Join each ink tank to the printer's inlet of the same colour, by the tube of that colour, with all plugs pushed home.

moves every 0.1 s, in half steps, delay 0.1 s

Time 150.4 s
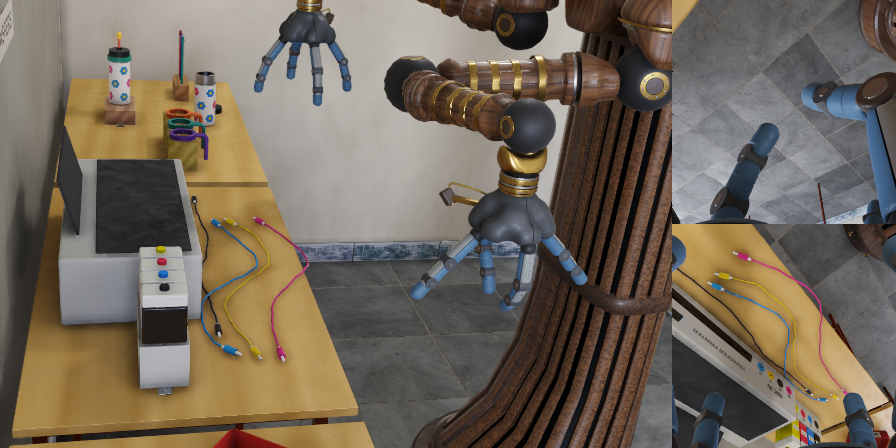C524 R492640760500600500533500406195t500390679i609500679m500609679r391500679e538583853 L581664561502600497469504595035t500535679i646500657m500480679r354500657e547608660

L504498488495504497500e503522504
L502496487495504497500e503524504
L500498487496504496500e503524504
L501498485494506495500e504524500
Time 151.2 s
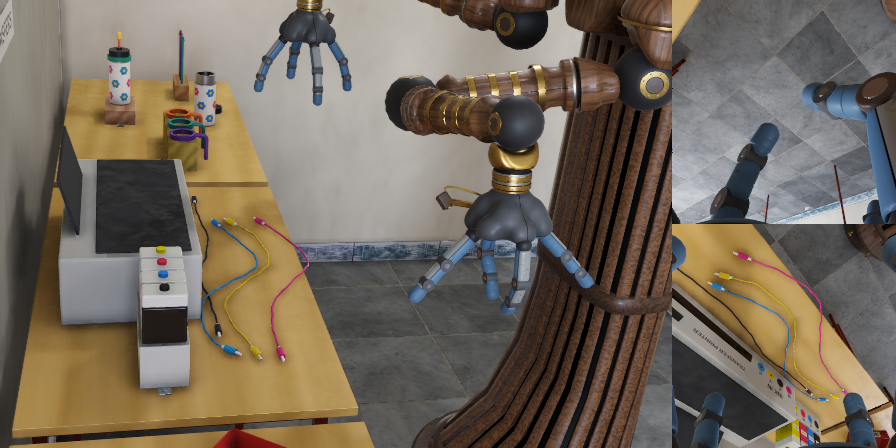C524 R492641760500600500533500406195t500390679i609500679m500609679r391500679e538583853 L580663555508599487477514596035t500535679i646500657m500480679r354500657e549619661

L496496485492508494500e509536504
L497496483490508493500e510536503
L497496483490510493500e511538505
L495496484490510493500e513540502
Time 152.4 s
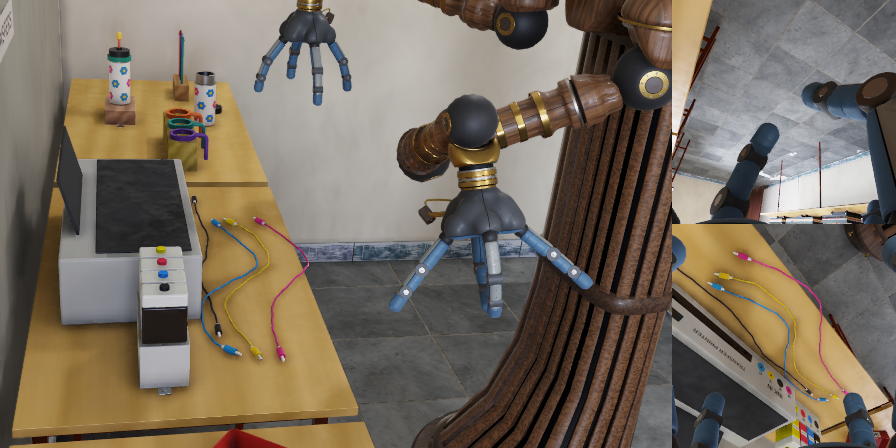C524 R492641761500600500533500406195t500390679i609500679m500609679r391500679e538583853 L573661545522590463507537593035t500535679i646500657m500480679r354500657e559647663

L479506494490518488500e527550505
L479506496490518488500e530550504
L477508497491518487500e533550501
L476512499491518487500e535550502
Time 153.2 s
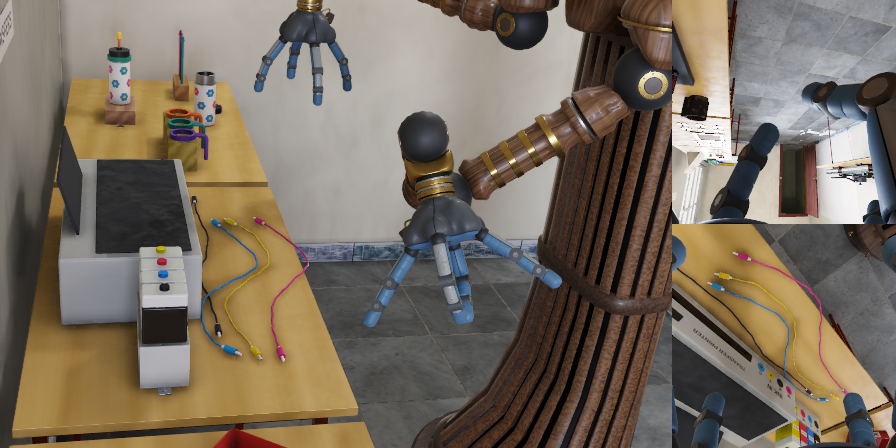C524 R492640760500600500533500406195t500390679i609500679m500609679r391500679e538583853 L560666545527577442543544579035t500535679i646500657m500480679r354500657e575670665

L463524515492524485500e546548503
L455524522491528482500e547546504
L443522529489534481500e550546507
L429520538487540482500e551544510
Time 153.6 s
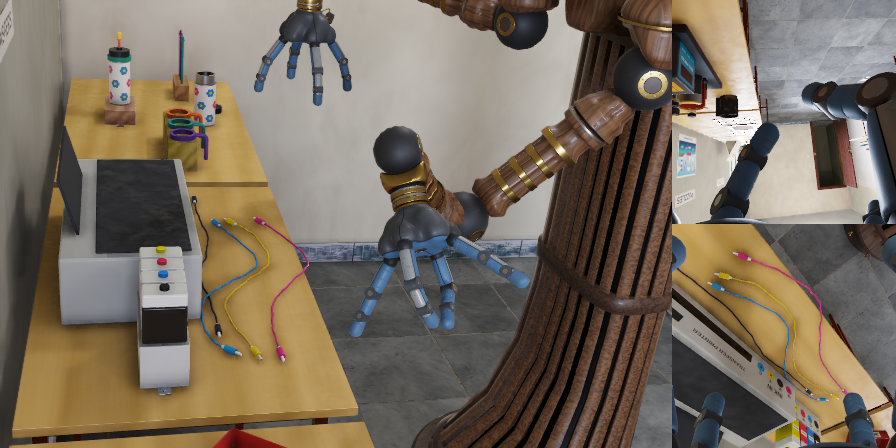C524 R492641760500600500533500406195t500390679i609500679m500609679r391500679e538583853 L551671549525570433562542567035t500535679i646500657m500480679r354500657e586681666

L414522551487544482500e553542511
L402526569487548482500e556540513
L388534589487554487500e559538512
L372546612493556496500e556534508
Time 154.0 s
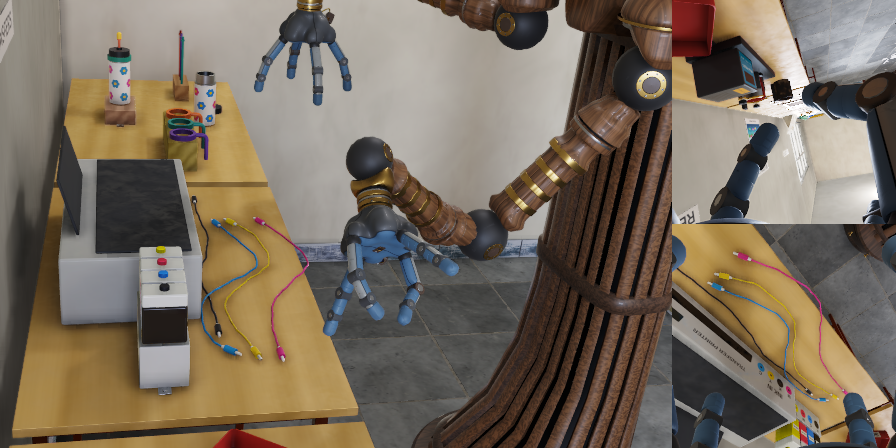C524 R492641761500600500533500406195t500390679i609500679m500609679r391500679e538583853 L530676562508559420586536536035t500535679i646500657m500480679r354500657e599690669

L366554628505552512500e541526503
L374554629519542525500e525514499
L390548626528532530500e511506496
L403542626534526531500e503502495
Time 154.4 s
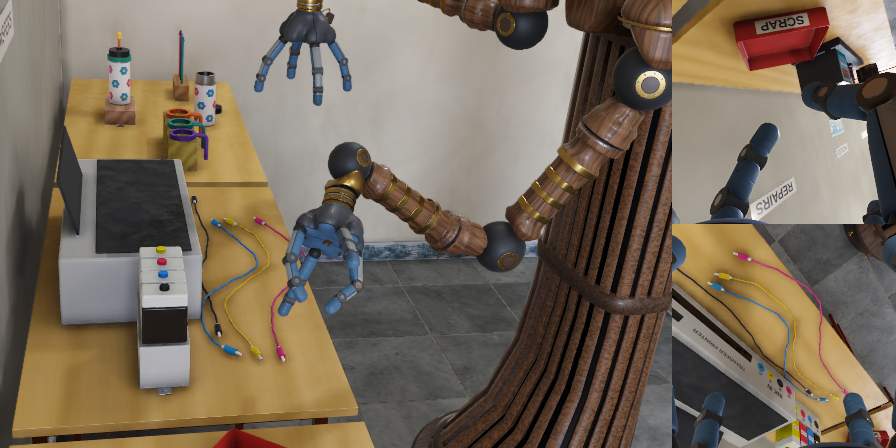C524 R492640761500600500533500406195t500390679i609500679m500609679r391500679e538583853 L500688591475562426589545507035t500535679i646500657m500480679r354500657e605694669

L417538624539522529500e500502491
L433532616543516526500e496498487
L447524596546510523500e492496480
L460512576550502521500e487494473
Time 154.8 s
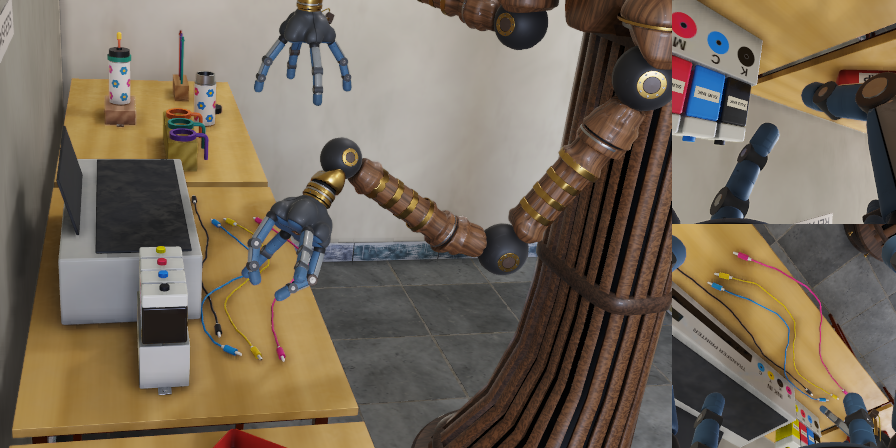C524 R492641761500600500533500406195t500390679i609500679m500609679r391500679e538583853 L481697619453573450580559511035t500535679i646500657m500480679r354500657e606694667

L470502554554494518500e481490466
L477494537553490515500e480488459
L484490528552490513500e481488457
L489486526552490508500e482488455
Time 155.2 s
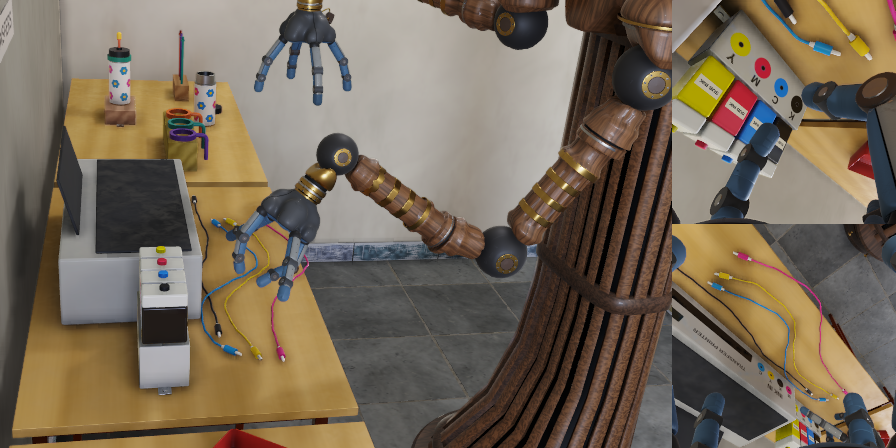C524 R492641760500600500533500406195t500390679i609500679m500609679r391500679e538583853 L474699632446581477571559538035t500535679i646500657m500480679r354500657e603693659

L494482526549490505500e483488453
L499482524548488502500e486488453
L504480522547488499500e489488454
L510478521547490497500e490486453
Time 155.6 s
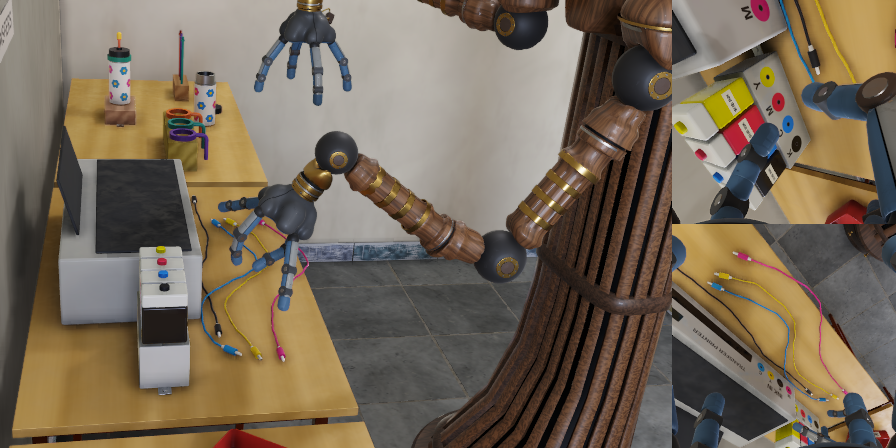C524 R492641760500600500533500406195t500390679i609500679m500609679r391500679e538583853 L473696641445583504565540565035t500535679i646500657m500480679r354500657e601691650

L515478519546490494500e493486452
L521478517545490491500e494488450
L523476516544492489500e497486449
L527474513543492486500e497484449
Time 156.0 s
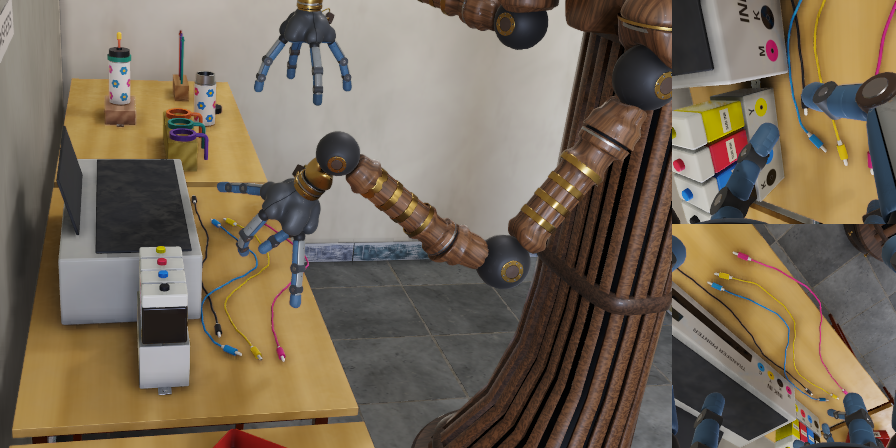C524 R492641760500600500533500406195t500390679i609500679m500609679r391500679e538583853 L476693647448582525561515578035t500535679i646500657m500480679r354500657e602689640

L526470515539494486500e495482448
L518466518529500488500e490478444
L506460523517508493500e480468441
L492458525504514500500e472460444
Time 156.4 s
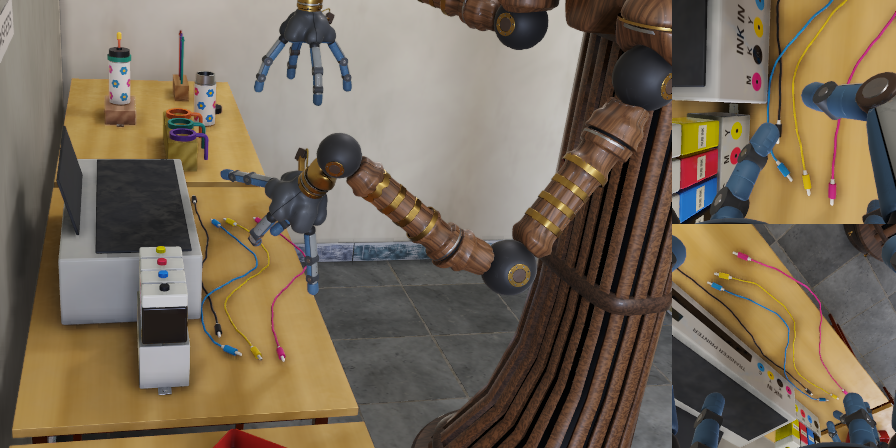C524 R492641760500600500533500406195t500390679i609500679m500609679r391500679e538583853 L481688653456579543560490580035t500535679i646500657m500480679r354500657e601685629

L483464525496518504500e469454446
L479472523490520506500e471452447
L484480519488518505500e474454449
L490490511489516504500e478456451
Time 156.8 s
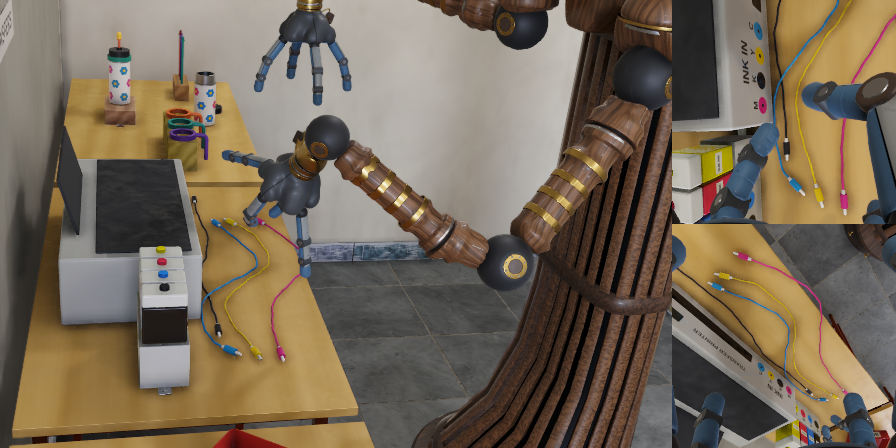C524 R492641761500600500533500406195t500390679i609500679m500609679r391500679e538583853 L476681660460580545571497570035t500535679i646500657m500480679r354500657e595676618

L496498507490516502500e481456453
L499504502488516501500e486454453
L502512496488514501500e488454453
L505518489487512498500e491456455
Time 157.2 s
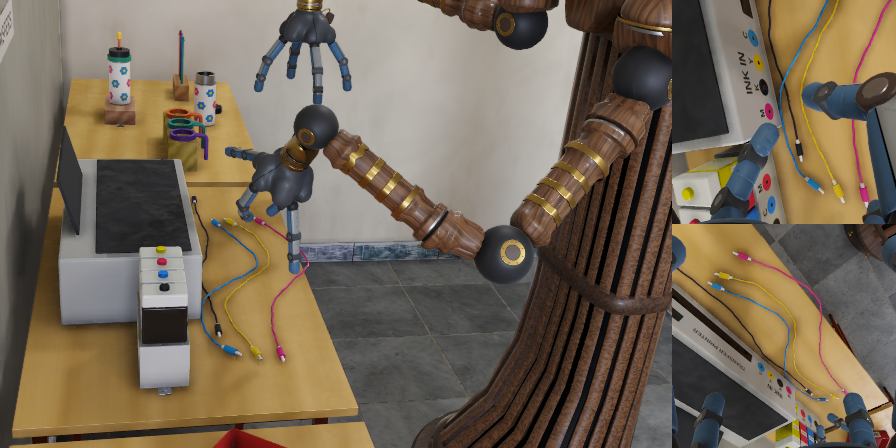C524 R492640760500600500533500406195t500390679i609500679m500609679r391500679e538583853 L476683661465584541579503561035t500535679i646500657m500480679r354500657e593667607

L508524484488510496500e492456458
L511526479489510495500e495456457
L514528471487508494500e495454457
L518524469488506492500e496452460
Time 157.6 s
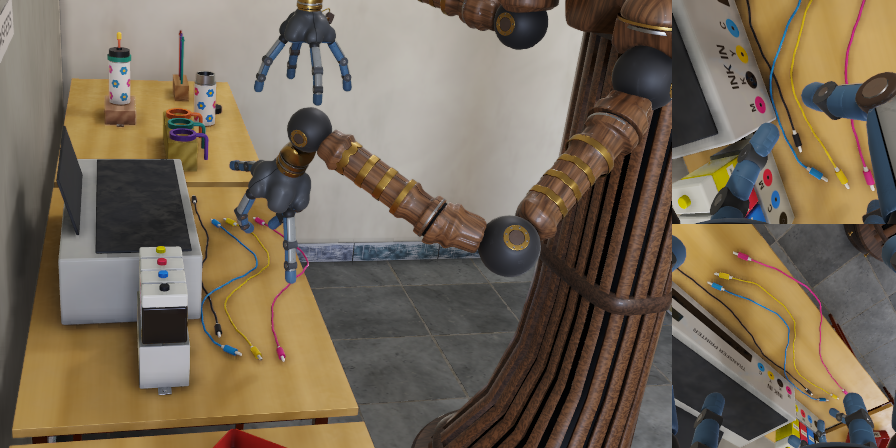C524 R492641760500600500533500406195t500390679i609500679m500609679r391500679e538583853 L478690656471589535584506555035t500535679i646500657m500480679r354500657e592657597

L519516467491502491500e495452466
L519508467491500491500e493452470
L518502469491498491500e489452472
L517498466491496491500e491452473
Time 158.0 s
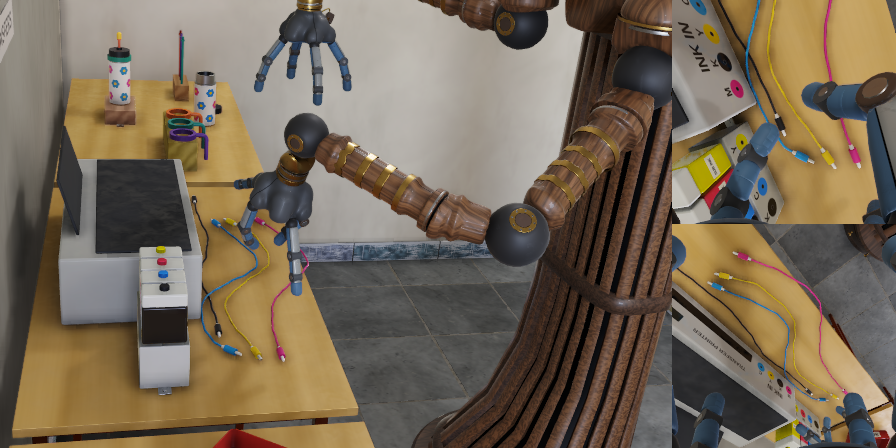C524 R492641760500600500533500406195t500390679i609500679m500609679r391500679e538583853 L481693649477593528584504554035t500535679i646500657m500480679r354500657e592647589

L518494469491494491500e491454478
L518492469492494489500e491456482
L518492469492494489500e490456484
L518494469491494491500e492458485
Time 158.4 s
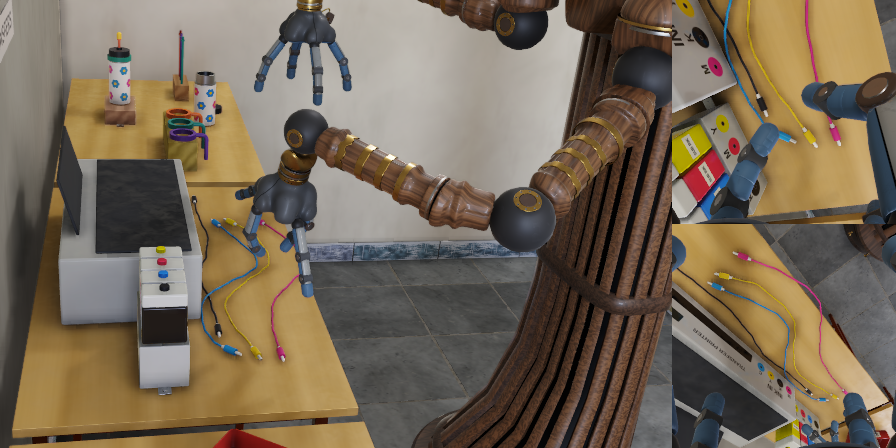C524 R492641760500600500533500406195t500390679i609500679m500609679r391500679e538583853 L485692642483596521582502558035t500535679i646500657m500480679r354500657e591637584

L519494467493494492500e494460486
L519492467493494492500e494458486
L518494469493494492500e492462489
L518494469493492492500e493468492
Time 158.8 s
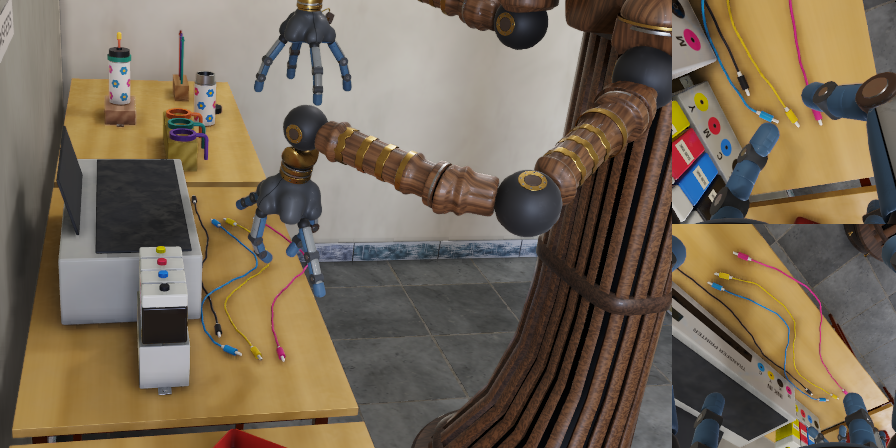C524 R492641760500600500533500406195t500390679i609500679m500609679r391500679e538583853 L488691635487598515579501561035t500535679i646500657m500480679r354500657e592629579

L518494469493492492500e495468493
L517494471495494493500e495468493
L516494472494494495500e496472494
L516494472494494495500e496474496
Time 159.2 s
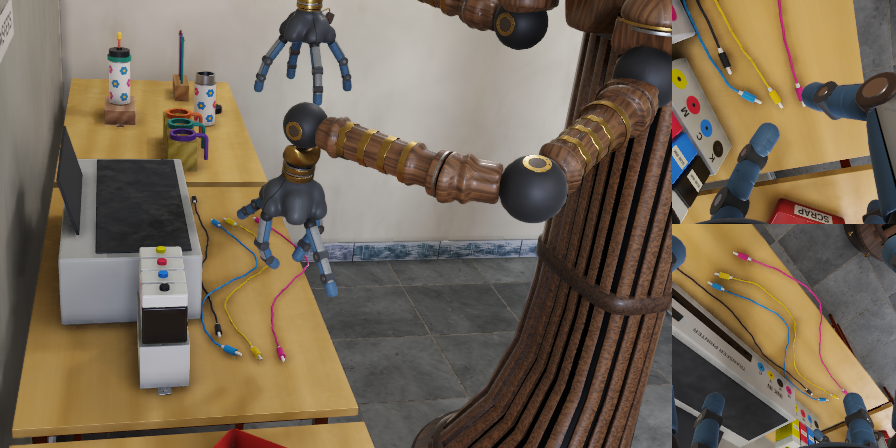C524 R492641760500600500533500406195t500390679i609500679m500609679r391500679e538583853 L492691629492599509575500566035t500535679i646500657m500480679r354500657e592622577

L515494474494494495500e496472496
L514494476496494496500e495476497
L513496478496494496500e496480498
L513494479496496496500e496480498
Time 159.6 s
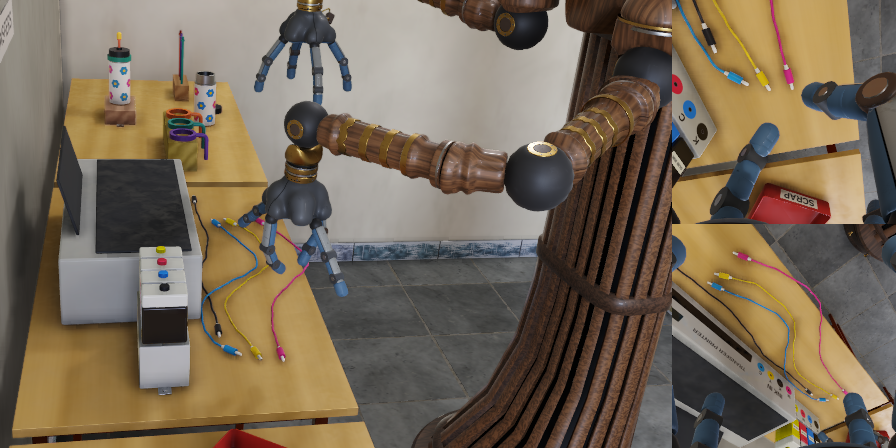C524 R492640760500600500533500406195t500390679i609500679m500609679r391500679e538583853 L495690623496600505572500569035t500535679i646500657m500480679r354500657e593616575

L512496481496496496500e496484500
L511496483497496496500e496486500
L510494485497496496500
L511496488
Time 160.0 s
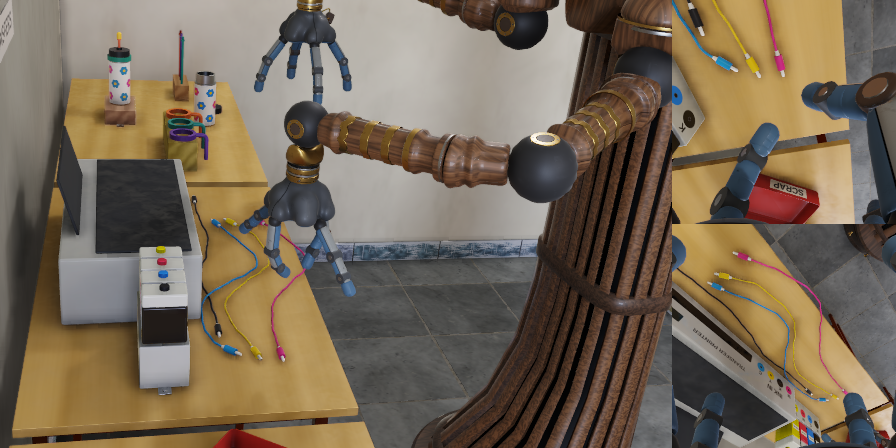C524 R492641760500600500533500406195t500390679i609500679m500609679r391500679e538583853 L497689618499600502570500572035t500535679i646500657m500480679r354500657e593613574

L509498491498498499500
L506498492498498499500e495488502
L505498494498498499500e491490504
hold
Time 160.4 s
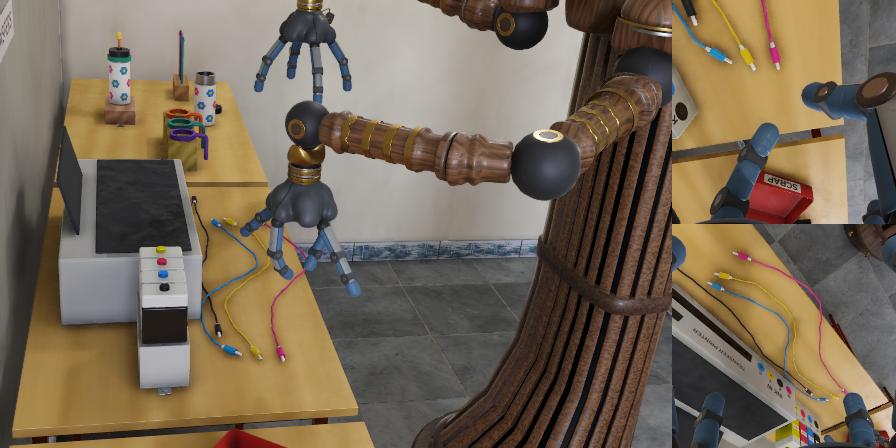C524 R492640760500600500533500406195t500390679i609500679m500609679r391500679e538583853 L498689617500600500569500573035t500535679i646500657m500480679r354500657e593611573

L503498499
hold
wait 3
L504496500
hold
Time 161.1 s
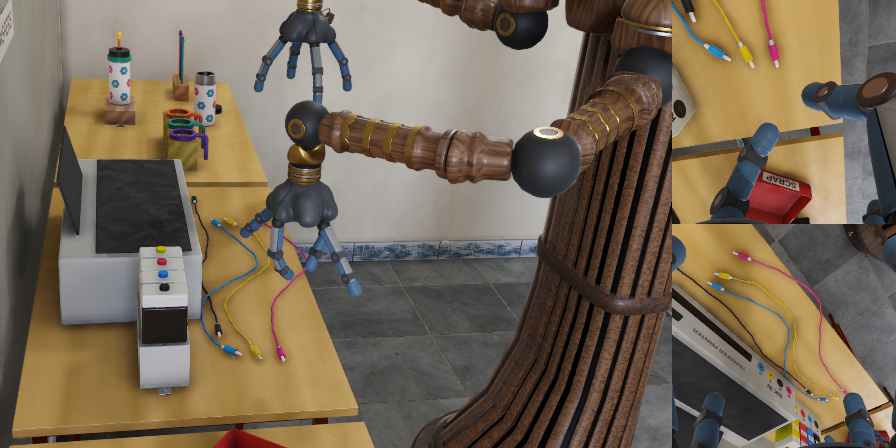C524 R492641760500600500533500406195t500390679i609500679m500609679r391500679e538583853 L498688617500600500568500573035t500535679i646500657m500480679r354500657e594611573

hold
hold
R503500499 L502502501
R503510499e494514495 L502510501e490512506
R503524499e494528495 L503524499e493526505
